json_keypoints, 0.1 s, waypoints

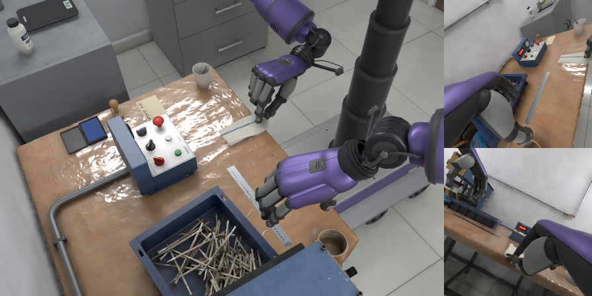R 481 -45 20, 60 22 -77, 79 0 61, 0, tips 27 70 217, 29 94 219, 11 77 113, -17 72 100, -38 72 91. L 631 360 157, 0 0 -100, -82 57 0, 112, tips 26 -13 218, 37 -151 219, 7 -151 219, -22 -152 213, -48 -156 191. Camera 1043 774 1129, -27 -55 -79, -87 50 -5
{"right": {"points": [408.6, -72.0, 111.8, 472.7, -45.2, 13.4, 488.4, -45.2, 25.7], "thumb": [26.9, 69.6, 216.5], "index": [29.0, 94.1, 218.5], "middle": [11.0, 76.7, 113.2], "ring": [-17.3, 71.5, 100.2], "little": [-37.7, 71.8, 90.7]}, "left": {"points": [631.3, 359.9, 276.8, 577.2, 397.1, 156.7, 685.4, 322.0, 156.9], "thumb": [26.2, -13.2, 217.8], "index": [36.6, -150.9, 219.5], "middle": [7.2, -151.3, 219.2], "ring": [-21.6, -152.4, 212.7], "little": [-47.7, -155.9, 191.0]}}

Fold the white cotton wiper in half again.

{"right": {"points": [427.1, -72.0, 128.0, 474.3, -44.5, 20.7, 492.2, -44.6, 30.5], "thumb": [30.5, 102.2, 203.4], "index": [34.7, 62.9, 204.3], "middle": [11.0, 78.7, 110.2], "ring": [-17.2, 73.3, 98.5], "little": [-37.1, 72.1, 89.2]}, "left": {"points": [631.5, 359.5, 277.4, 577.3, 396.7, 157.3, 685.7, 321.9, 157.4], "thumb": [26.3, -12.6, 217.8], "index": [36.6, -150.8, 219.2], "middle": [7.1, -151.2, 219.2], "ring": [-21.7, -152.6, 212.7], "little": [-47.9, -156.4, 190.9]}}
